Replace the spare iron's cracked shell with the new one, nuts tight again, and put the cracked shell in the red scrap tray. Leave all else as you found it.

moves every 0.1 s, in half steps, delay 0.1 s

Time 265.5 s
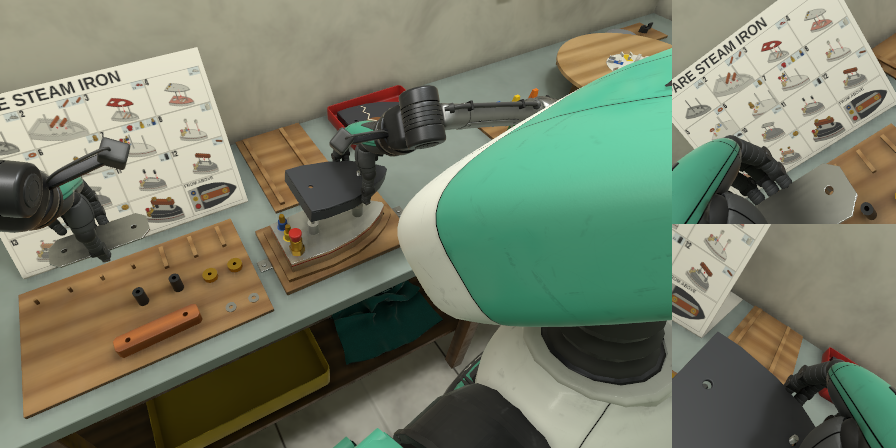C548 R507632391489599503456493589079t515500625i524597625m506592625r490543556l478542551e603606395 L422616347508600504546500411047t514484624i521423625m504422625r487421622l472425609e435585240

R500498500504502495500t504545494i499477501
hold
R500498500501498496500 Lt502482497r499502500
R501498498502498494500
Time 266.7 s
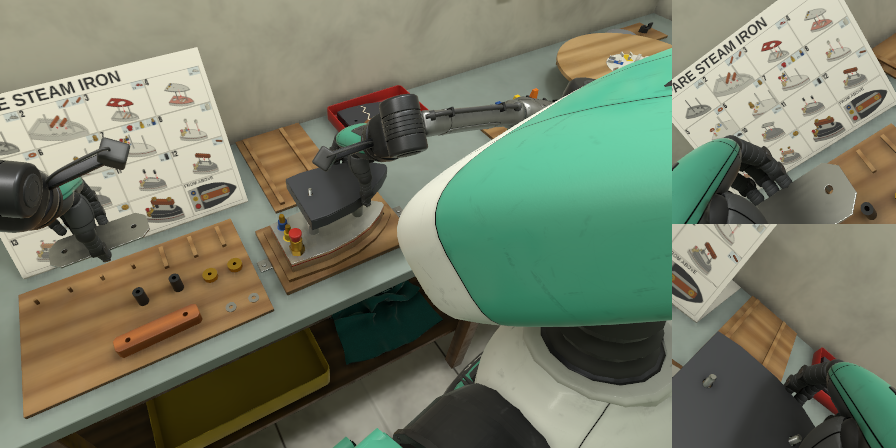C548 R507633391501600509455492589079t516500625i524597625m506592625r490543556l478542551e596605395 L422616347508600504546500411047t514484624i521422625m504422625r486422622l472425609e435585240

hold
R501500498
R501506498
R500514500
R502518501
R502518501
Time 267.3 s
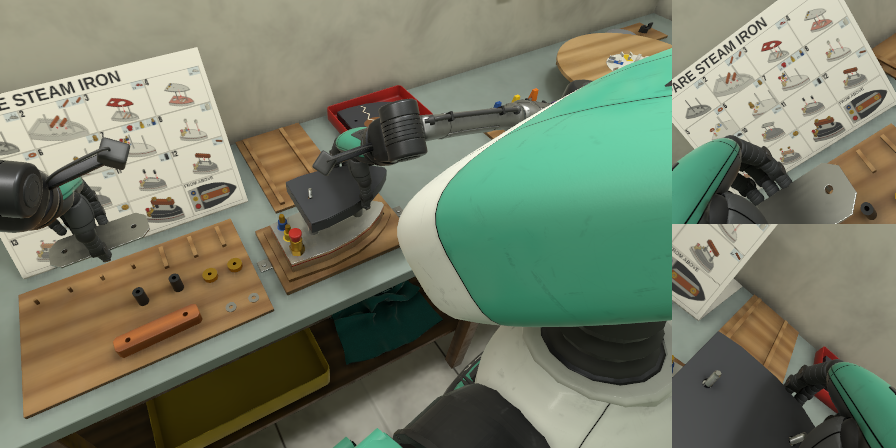C548 R507636391501600509455492589079t516500625i524597625m506592625r490543556l478542551e596606395 L422616347508600504546500411047t514484624i521422625m504422625r486422622l472425609e435585240

R503518499
R500516500
R500510500
hold
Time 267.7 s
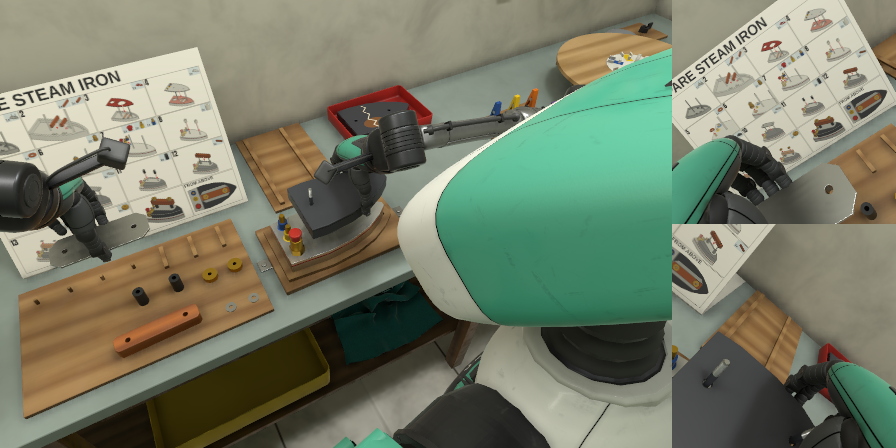C548 R507639391501600509455492589079t516500625i524597625m506592625r490543556l478542551e597607395 L422616347508600504546500411047t514484624i521422625m504422625r486422622l472425609e435585240

hold
R503498499500502500500
hold
hold
R500510500t502544494m499478497
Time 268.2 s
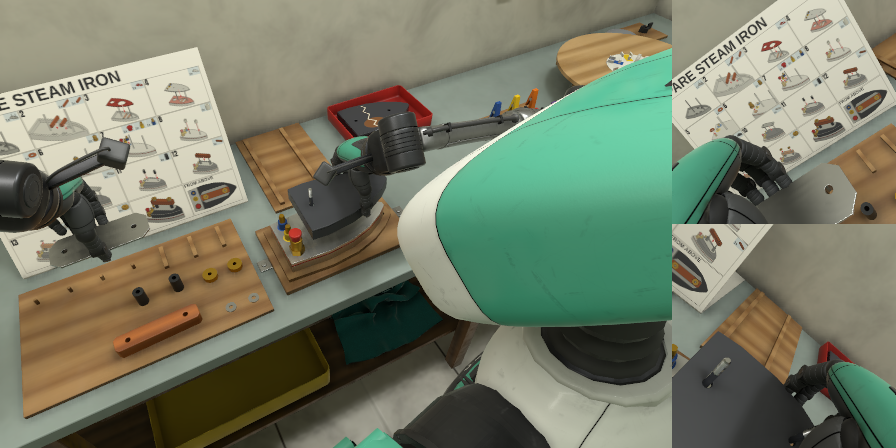C548 R507639391501600509456492589079t516500625i524597625m506592625r490543556l478542551e597608395 L422616347508600504546500411047t514484624i521422625m504422625r486422622l472425609e435585240

R500520500497500501500
R500528500
R502528501 Li500510499r501502500
R503528499498500499500e504504499
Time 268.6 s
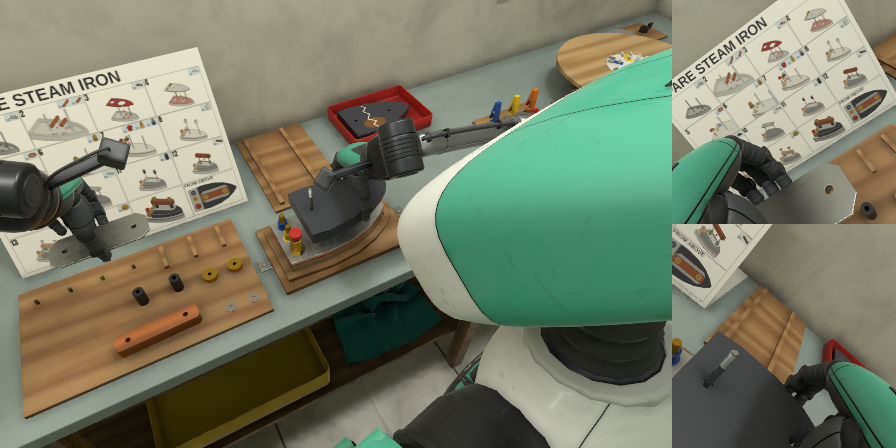C548 R507645391501600508456493589079t515500625i524597625m506592625r490543556l478542551e598610394 L422616347508600504546500411047t514484624i521422625m504422625r486422622l472425609e435585240

R501526498
R500518500
R500512500
R503508499
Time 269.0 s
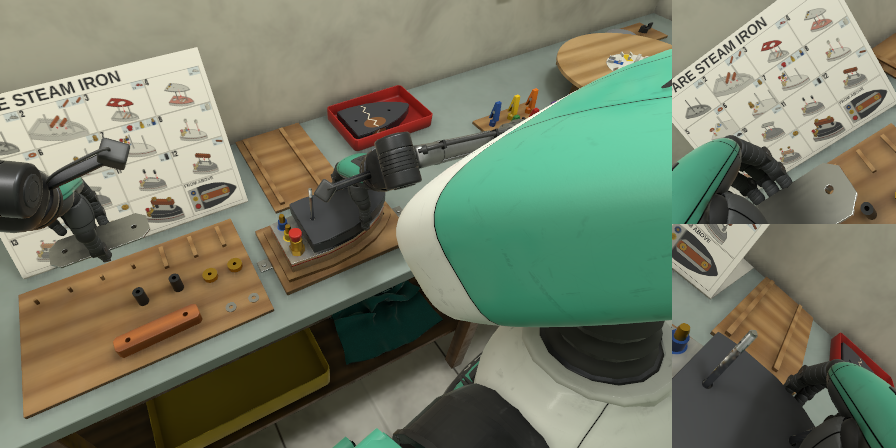C548 R507649391502600507456494589079t515500625i524597625m506592625r490543556l478542551e598611394 L422616347508600504546500411047t514484624i521422625m504422625r487421622l472425609e435585240

R503508499
R503506499
hold
hold
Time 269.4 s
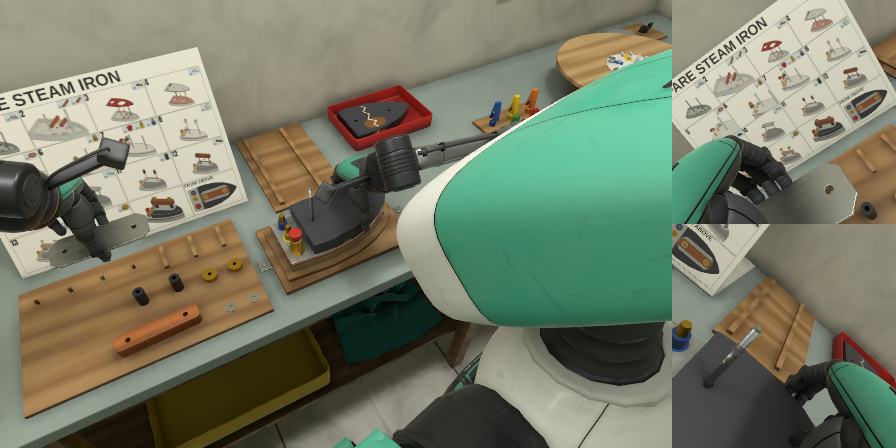C548 R507649391502600507455494589079t515500625i524597625m506592625r490543556l478542551e598611394 L422616347508600504546500411047t514484624i521422625m504422625r487421622l472425609e435585240

R503506499t501523500i500488501m500489499
Rt499500500i500499500m500499500
Rt500499500i500501500m500501500
Rt500499500i500502500m500502500
Rt500500501i500502500m500502500
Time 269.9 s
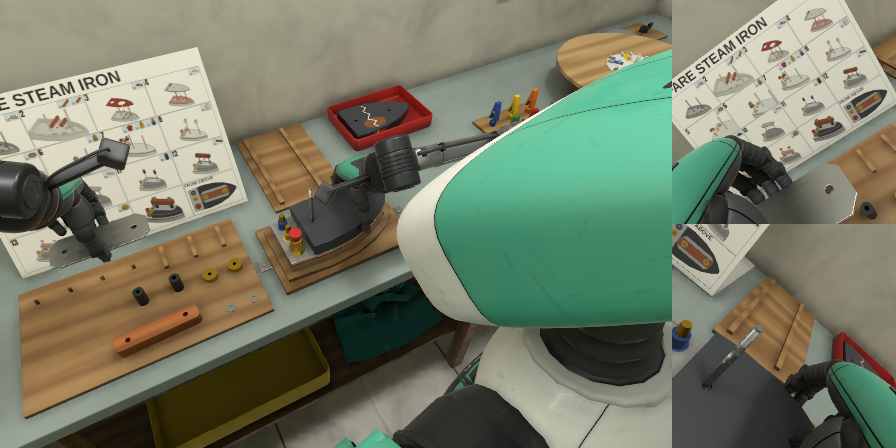C548 R507649391502600507456494589084t515497624i524599625m506594625r490543556l478542551e598611394 L422616347508600504546500411047t514484624i521422625m504422625r487421622l472425609e435585240

Rt500499500i500503500m500503500
Rt501492499i500507499m500511500r500500503l500499501
Rt501491498m500512500r500499504l501498505
Rt500493499r500498507l500499504
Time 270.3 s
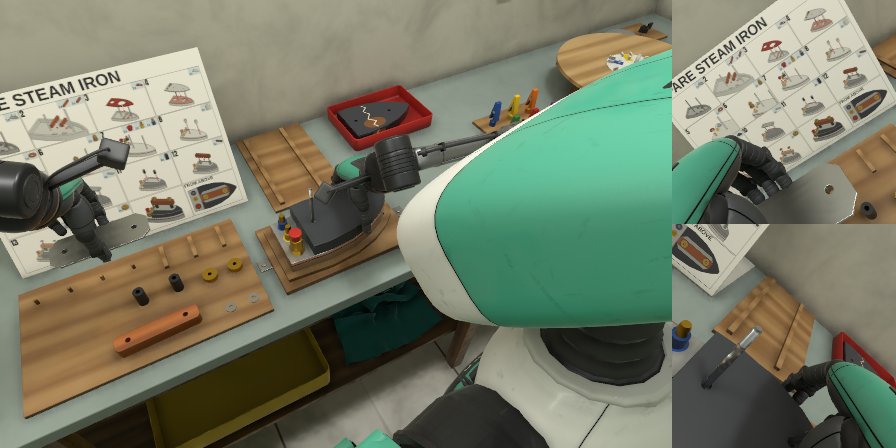C548 R507649391502600507456494589096t515490624i524605624m506603626r490542558l478540553e598611394 L422616347508600504546500411047t514484624i521422625m504422625r487421622l472425609e435585240

Rl500499503
Rr499501503l500500502
Rr500500502 Lt502482497m500505498r500503500
Rr500500502l501500502
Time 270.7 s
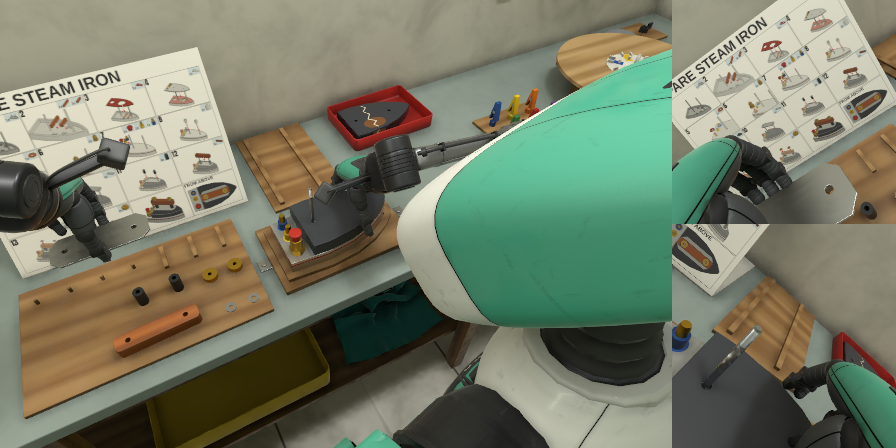C548 R507649391502600507456494589096t515488623i524606624m506606625r490542563l478540556e598611394 L422616347508600504546500411047t515484624i521422625m504422625r487422622l472425609e435585240

hold
Rr500500502l500500502
Rr500499501
hold
Rl501500501
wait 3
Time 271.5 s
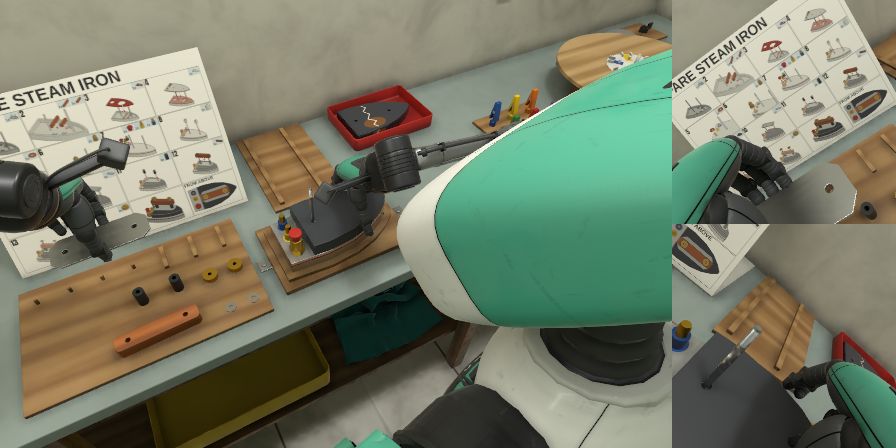C548 R507649391502600507456494589096t515488623i524606624m506606625r490540566l479540559e598611394 L422616347508600504546500411047t515484624i521422625m504422625r487422622l472425609e435585240

hold
hold
hold
hold
hold
hold
hold
Lt500482497m500504499r501503499
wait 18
Lt499482497m501504500r500502500
hold
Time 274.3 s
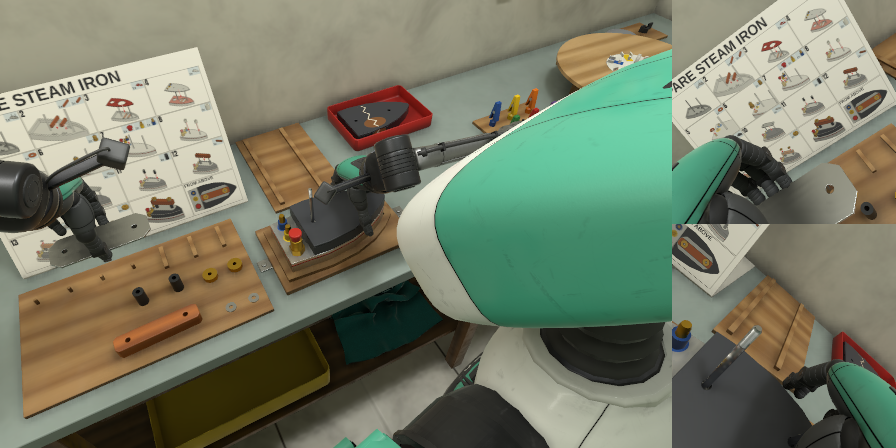C548 R507649391502600507456494589096t515488623i524606624m506606625r490540566l479540559e598611394 L422616347508600504546500411047t515484624i521422625m504422625r488422622l472425609e435585240

hold
hold
hold
R503480499
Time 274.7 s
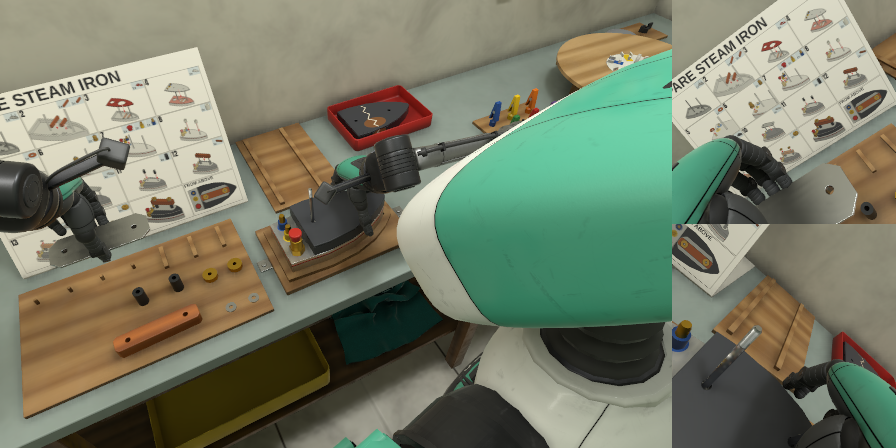C548 R507649391502600507456494589096t515488623i524606624m506606625r490540566l479540559e598611394 L422616347508600504546500411047t514484624i521422625m505422625r488422622l472425609e435585240

R503452499
R501420498
R501402498e487460506
R501394498e483454507
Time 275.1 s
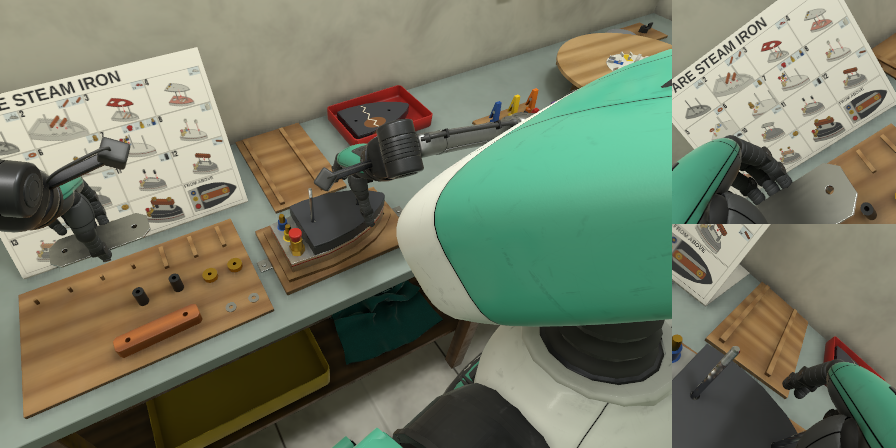C548 R507638391501600507456494589096t515488623i524606624m506606625r490540566l479540559e596606395 L422616347508600504546500411047t514484624i521422625m505422625r488422622l472425609e435585240

R502394501e484454505 L506498502
R520402505e505450504 L527500514
R540412512498500499500e534446501 L553500529t502482497
R571442520e572466495 L580502543
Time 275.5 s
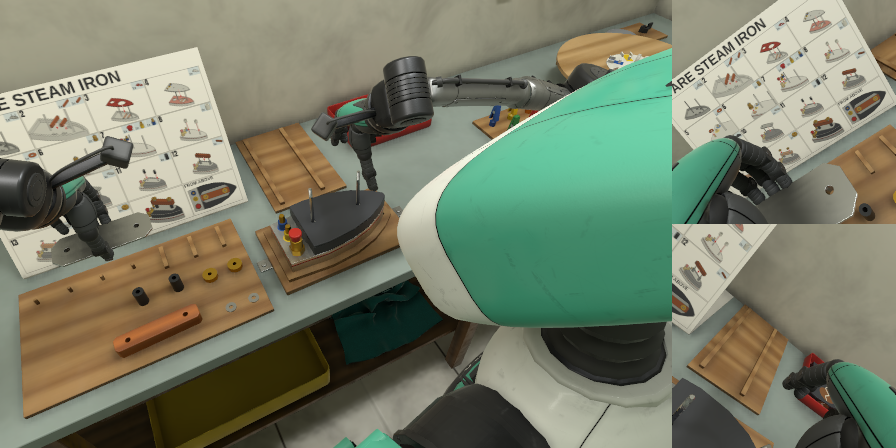C548 R511615392502600507455494589096t515488623i524606624m506606625r490540566l479540559e598595396 L427617350508600504546499411047t514484624i521422625m505422625r488422622l472425609e435584242

R591468529497498501500e601486484 L595500550
R603484533497498501500 L603500552
R603488531496500501500 L601502552
R602490529 L599502551
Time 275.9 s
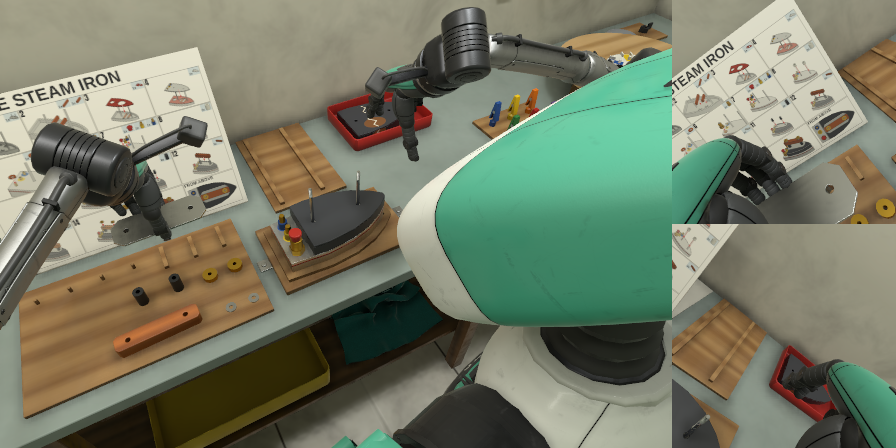C548 R531610398500600505455496589096t515488623i524606624m506606625r490540566l479540559e620594391 L447617360508600503546499411047t515484624i521422625m505422625r488422622l472425609e435581254

R602490529496498499500 L598502553e510480575
R603488531 L600502554e516474577
R603488531496500501500 L599502551e521476579
R602490529 L599504551e527480581
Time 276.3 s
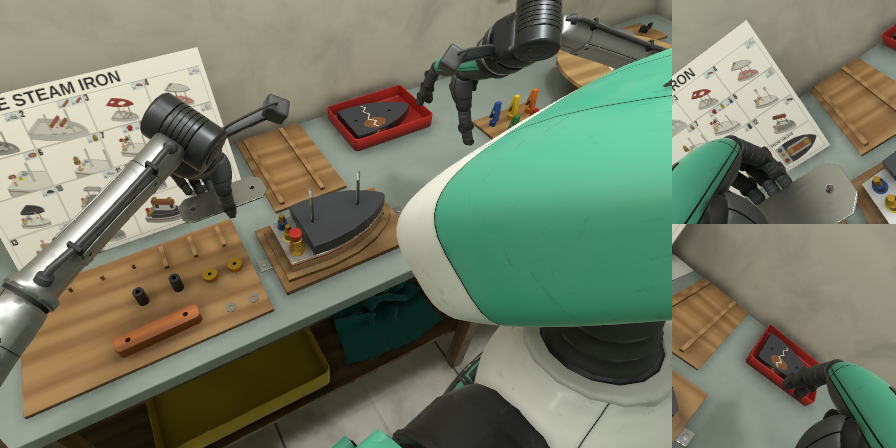C548 R549609404501600503454497589096t515488623i524606624m506606625r490540566l479540559e643592376 L465618370508600503546499411047t515484624i521422625m505422625r488422622l472425609e438576270

R602488529498500499500 L599502551e533482583
R601488531498498499500 L599500551e539482583
R601490531496498501500 L599502551501500498500e543490583
R588492526 L593504549e547492578
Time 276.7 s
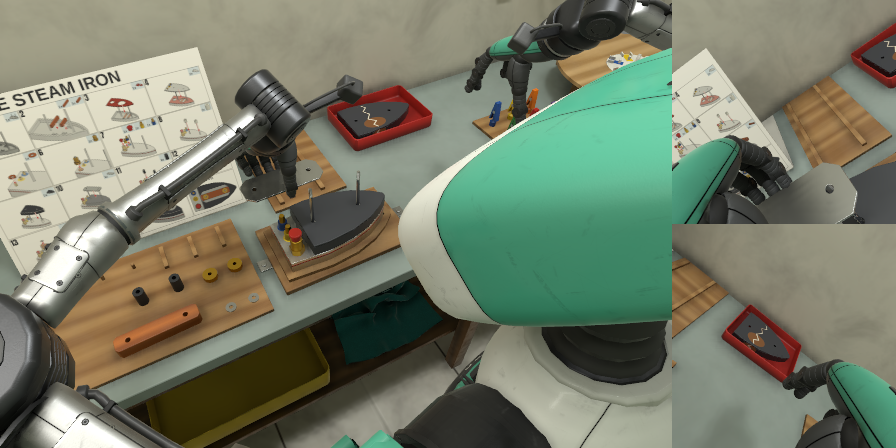C548 R572606410500600501453499588096t515488623i524606624m506606625r490540566l479540559e657590358 L488619382508600503546499411047t515484624i521422625m505422625r488422622l472425609e446573287

R569492520 L582508543e547492567
R538496511 L554518527
L525526513
L505520504
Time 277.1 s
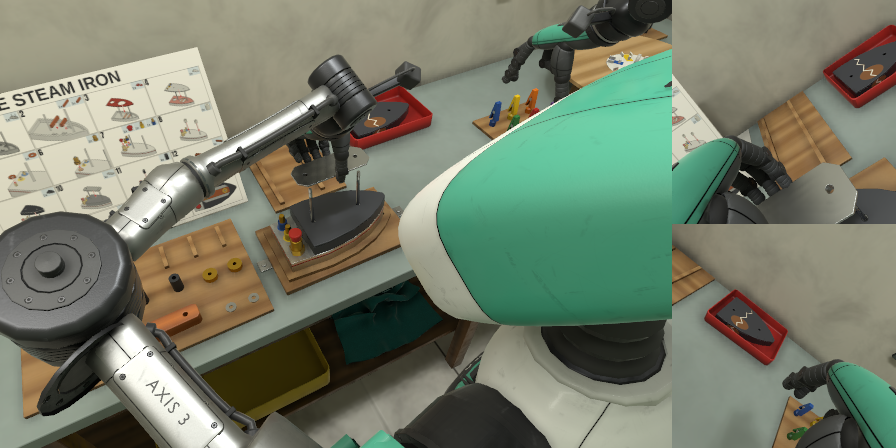C548 R582606413499600500453499588096t515488623i524606624m506606625r490540566l479540559e660590350 L500622388508600503546499411047t515484624i521422625m505422625r488422622l472425609e453573297

L500506500
hold
hold
hold
